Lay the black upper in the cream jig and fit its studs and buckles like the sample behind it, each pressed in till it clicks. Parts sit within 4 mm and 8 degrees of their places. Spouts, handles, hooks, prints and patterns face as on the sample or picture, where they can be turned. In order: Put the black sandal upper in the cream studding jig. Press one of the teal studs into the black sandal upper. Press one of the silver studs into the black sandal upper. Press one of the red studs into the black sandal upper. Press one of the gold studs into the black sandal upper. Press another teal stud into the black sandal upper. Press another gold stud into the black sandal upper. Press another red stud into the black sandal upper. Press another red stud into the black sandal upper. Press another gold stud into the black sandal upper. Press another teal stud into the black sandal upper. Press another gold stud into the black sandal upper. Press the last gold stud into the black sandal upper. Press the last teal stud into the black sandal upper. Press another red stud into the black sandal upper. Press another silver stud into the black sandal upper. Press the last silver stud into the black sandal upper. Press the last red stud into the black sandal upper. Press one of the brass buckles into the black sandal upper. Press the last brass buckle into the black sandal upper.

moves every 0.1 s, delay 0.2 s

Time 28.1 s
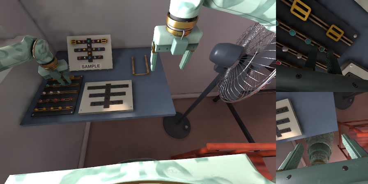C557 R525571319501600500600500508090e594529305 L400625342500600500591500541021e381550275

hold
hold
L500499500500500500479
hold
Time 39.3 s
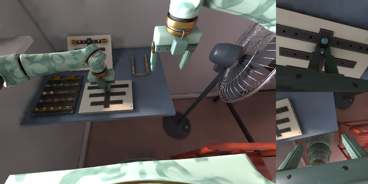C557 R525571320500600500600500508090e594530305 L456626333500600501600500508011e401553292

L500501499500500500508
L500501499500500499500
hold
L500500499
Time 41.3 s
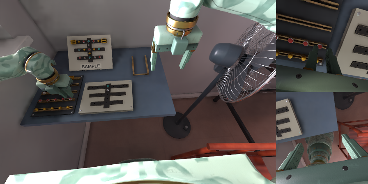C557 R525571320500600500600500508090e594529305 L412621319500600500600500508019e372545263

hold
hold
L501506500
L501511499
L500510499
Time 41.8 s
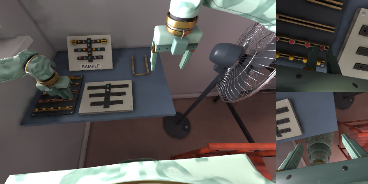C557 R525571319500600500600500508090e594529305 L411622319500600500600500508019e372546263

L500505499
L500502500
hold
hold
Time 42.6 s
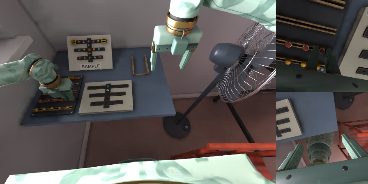C557 R525571319500600500600500508090e594529305 L411626318500600500600500508011e372547263

L500499500
L500494499
L501488499
L510483501
L521481503
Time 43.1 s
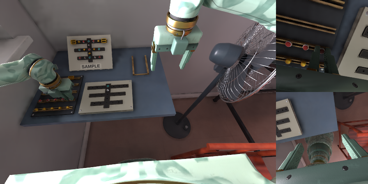C557 R525571319501600500600500508090e594529305 L411624318500600501600500508011e372546263

L534487505
L544495506
L548499507
L549500507499500499500
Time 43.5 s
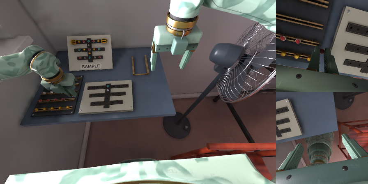C557 R525571320501600500600499508090e594529305 L423618320500600501600500508011e377545271

L548499507
L547500506
L544502506
L537504505e526510518
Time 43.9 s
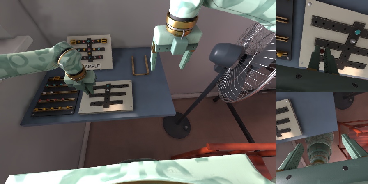C557 R525571319501600500600499508090e594529305 L444618324500600500600500508011e390547284

L523507503
L509510501
hold
L500502499
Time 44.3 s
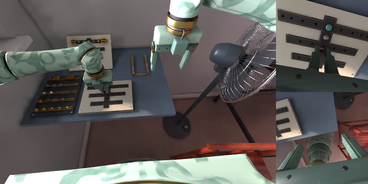C557 R525571319500600500600500508090e593529304 L457621326500600500600500508011e398551289

hold
hold
L499502500
L499505500
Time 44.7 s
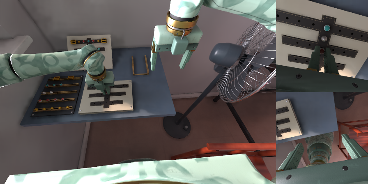C557 R525571319500600500600500508090e594529305 L457622326500600500600500508011e398551289

L500506499
L500506499
L500510500
L501513500
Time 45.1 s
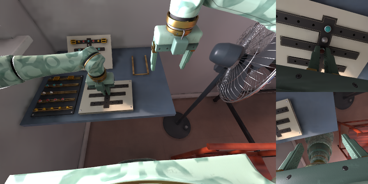C557 R525571319500600500600500508090e594529305 L457625326500600500600500508011e398553289

L500513499
hold
hold
hold
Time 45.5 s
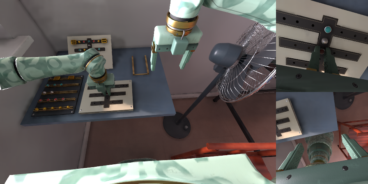C557 R525571320500600500600500508090e593530305 L457626327500600500600500508011e398553290

L500506499
L500501499500500499510
L500500499500500500508
hold
hold
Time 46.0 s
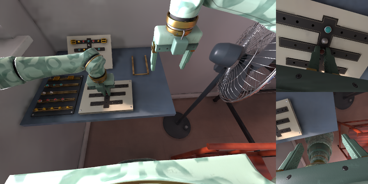C557 R525571319500600500600500508090e594529304 L457625326500600500600500508021e398553289

L501499500
L501494500
L498489499
L488485494
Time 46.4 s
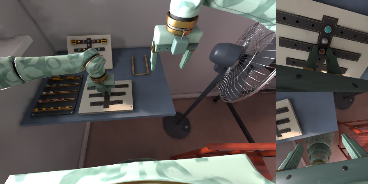C557 R525571319500600500600500508090e594529305 L457625326499600500600501508019e398552289

L477484490
L465490485
L458497482
L455500481
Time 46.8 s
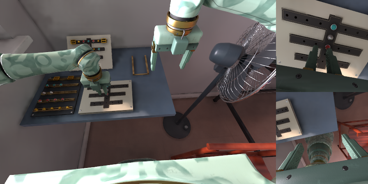C557 R525571319500600500600500508090e594529305 L450619323500600501600500508019e389548284

L455500481
L455500481
L455500481
L459500482
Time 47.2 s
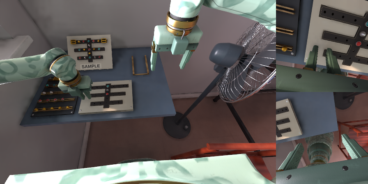C557 R525571319500600500600500508090e594529305 L431619314500600500600500508019e375546268

L465502485
L477506490
L489508495
L497506499
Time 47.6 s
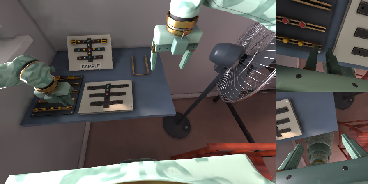C557 R525571319500600500600500508090e594529305 L414620307501600500600499509019e368544255

L500502500
hold
hold
L500505500
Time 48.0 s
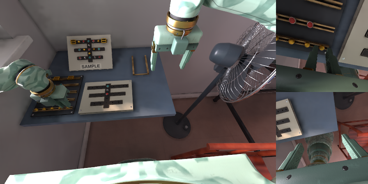C557 R525571319500600500600500508090e594529305 L413622306500600500600500508019e368545255

L500510500
L500510500
L500506499
hold
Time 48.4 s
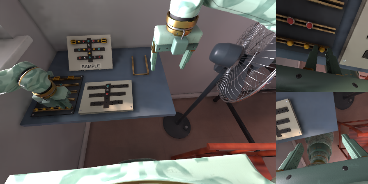C557 R525571319501600500600500508090e594529305 L412625306500600500600500509019e368546255

hold
L500500500501501500481
hold
L500500500500500500500
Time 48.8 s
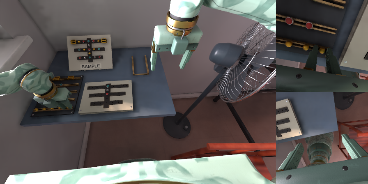C557 R525571319500600500600500508090e594529305 L412626306500600500600500508014e368546255

hold
L501499500
L500494499
L502488500
L511482502
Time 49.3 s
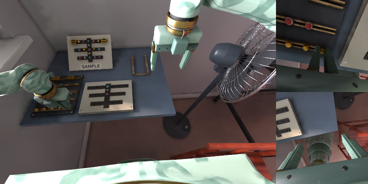C557 R525571319501600500600500508090e594529305 L412625306500600500600500508010e368546255

L522481505
L534487509
L543496512
L547499513
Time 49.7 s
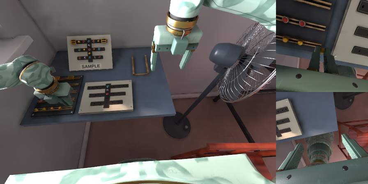C557 R525571319501600500600499508090e594529305 L422618309500600500600500508010e371545262

L548499512
L548499512
L547500512
L543502511500500499500
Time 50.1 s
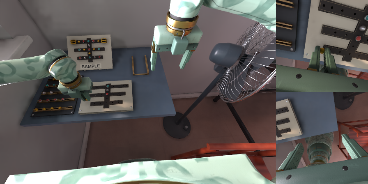C557 R525571319501600500600499508090e594529305 L442618315499600500600501508010e383547278

L536505509
L522508506
L509509502
L502506500
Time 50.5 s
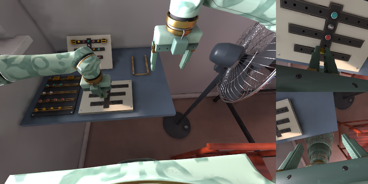C557 R525571319501600500600499508090e593529305 L457620320500600500600500508010e395550288

L500502500500500500500
hold
hold
L499502499
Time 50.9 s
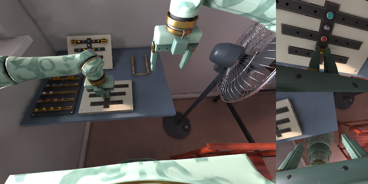C557 R525571319500600500600500508090e594529305 L458622320500600500600500508010e396551288

L498505499
L499506499
L500506500
L500510500
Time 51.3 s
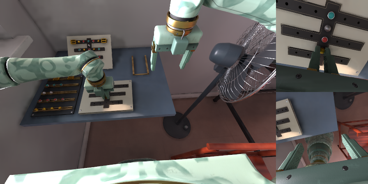C557 R525571319500600500600500508090e594529305 L457624320500600500600500508010e396552288

L500513499
L500513499
L500513499
hold
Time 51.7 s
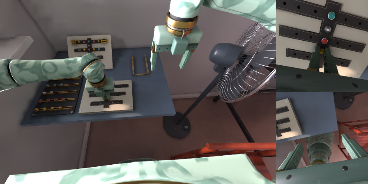C557 R525571320500600500600500508090e594530305 L458625321500600501600500508010e396553289

hold
L500507499
L500502499499500500510
L500501499499500500509
L500499499
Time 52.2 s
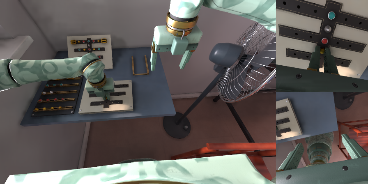C557 R525571319500600500600500508090e594529305 L457625320500600500600500508020e396552288

L500499499
L500498500
L500493500
L497486500e496496497
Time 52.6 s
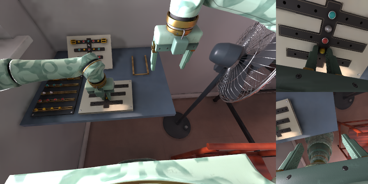C557 R525571319500600500600500508090e594529305 L458625320500600500600500508019e396552288

L483484505
L467487510
L456493514500497500500
L450497517500494500500
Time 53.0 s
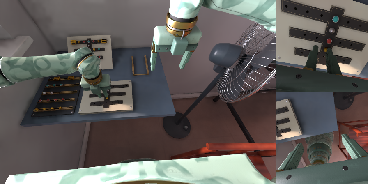C557 R525571320500600500600500508090e593530305 L450620322500600500600500508019e391550285

L448499517500490500500
L448499517500487500500
L448500517501487500500
L448500517501487501500
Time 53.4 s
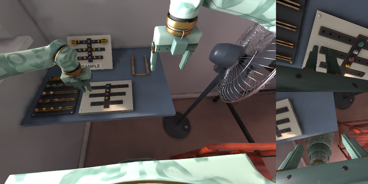C557 R525571320500600500600500508090e594530305 L428619329501600499598500522019e382547277

L448500517500486501500
L449499517500486500500
L452500516500486500500
L457501514500487500500
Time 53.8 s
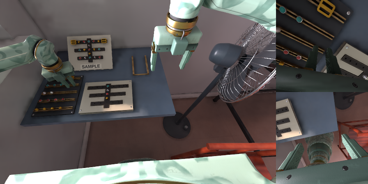C557 R525571320500600500600500508090e594530305 L407619336500600500592500539019e378547273

L471505509500490501500
L486509504500493501500
L495507502501496501500
hold
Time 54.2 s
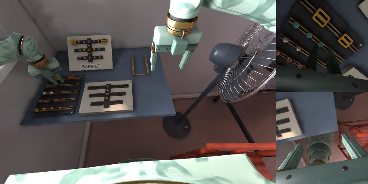C557 R525571320501600500600500508090e594530305 L391621341500600499583500556019e379548273

hold
L501499499500500500500
L501500499
L501505499
L500510499
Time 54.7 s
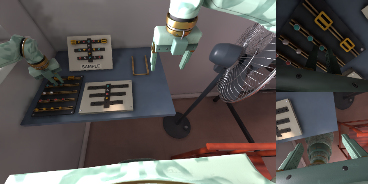C557 R525571320501600500600500508090e594530305 L391622341500600500582500557019e378548272

L500510499
L500506499
L500502500
hold
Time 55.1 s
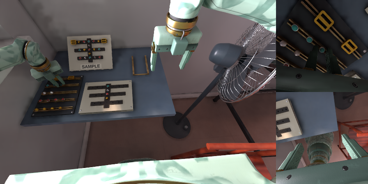C557 R525571320501600500600500508090e594530305 L391626340500600500582500557019e379550273

hold
L500499500500500500481
hold
hold
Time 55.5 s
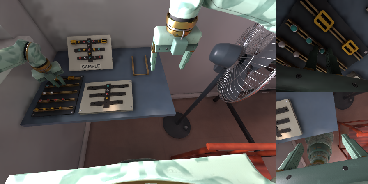C557 R525571320501600500600500508090e594530305 L391626341500600500582500557012e379550273

hold
L501499499
L500493499
L502487499
L512482495500502500500
L523482489500505500500
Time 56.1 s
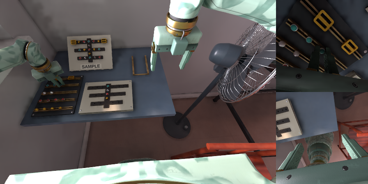C557 R525571320501600500600500508090e594530305 L391624341500600500582500557011e379549272

L535488484500507500500
L543496481499509500500
L547499480499510500500
L548499480500509500500
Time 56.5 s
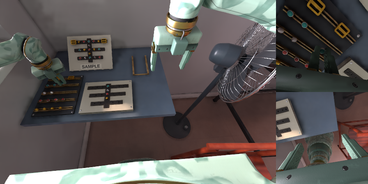C557 R525571320501600500600500508090e594530305 L400619337500600501586500551011e377546271

L547499480500509499500
L547500479499510499500
L547500480499510500500
L548500480500510500500
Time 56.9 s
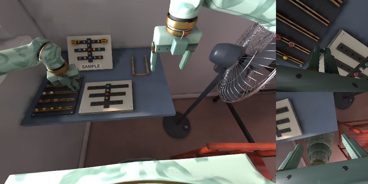C557 R525571320501600500600499508090e594530305 L424618328500600500593500537011e380547274

L547500480500510499500
L546500479500509499500
L543501481500509500500e520508517
L538504484500510500500
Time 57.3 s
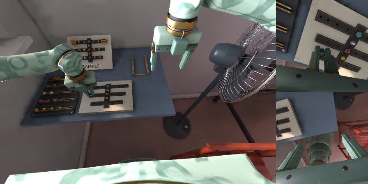C557 R525571320501600500600499508090e594530305 L445619319500600500598500522011e387548282

L524508490499508499500
L510511496500505499500
L502507499
L500502499500501500500
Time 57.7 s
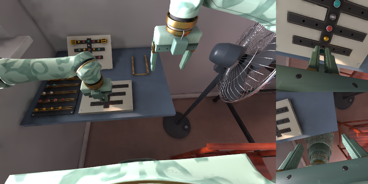C557 R525571320500600500600500508090e593529305 L458621314500600500600500509011e393552286

hold
hold
L500502501
L500504501
